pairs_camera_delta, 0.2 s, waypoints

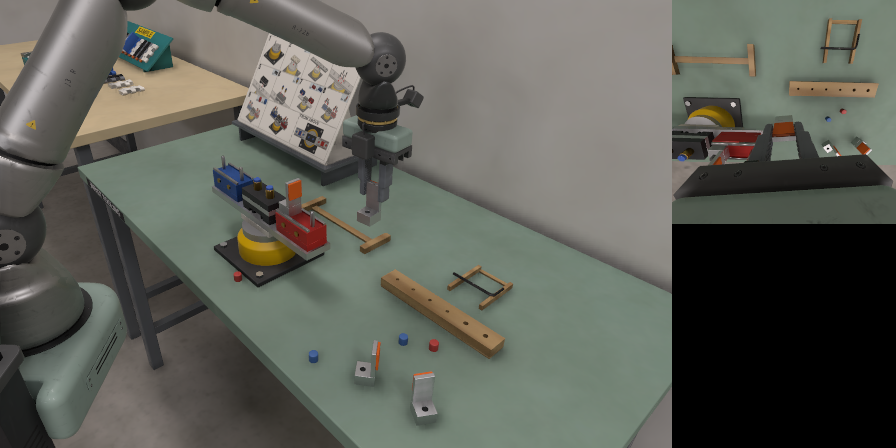R 67 -58 887, 0 85 53, 74 36 -57, 29. Base. Camera 1433, 0 -85 -53

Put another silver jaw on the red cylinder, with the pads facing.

position x=-55 y=-29 z=-16 rotation rx=+0.1 ry=-33.2 rz=-20.7 grip=-29 | base forward=+0 left=+0 turn_left=+0.0
